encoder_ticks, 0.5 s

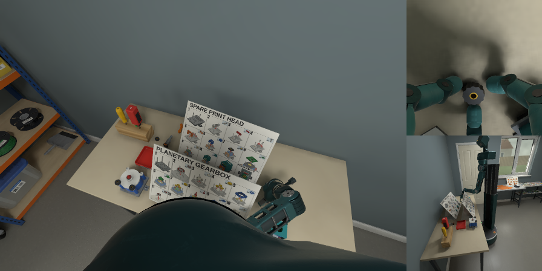R joints 73 9 81 36 -71 114, 250 -352 16, 0 0 -100, -97 23 0, 33, tips 0 -25 153, 21 12 153, -21 12 153. Torso joints 828. Base. Camera 100 -17 861, 55 -13 -82, -23 -97 0
2880,2152,2971,2455,1236,3348,33,0,-25,153,21,12,153,-21,12,153,828,0,0,2048

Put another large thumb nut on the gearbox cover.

2880,2152,2973,2455,1236,3349,20,0,-17,153,15,8,153,-15,8,153,828,0,0,2048
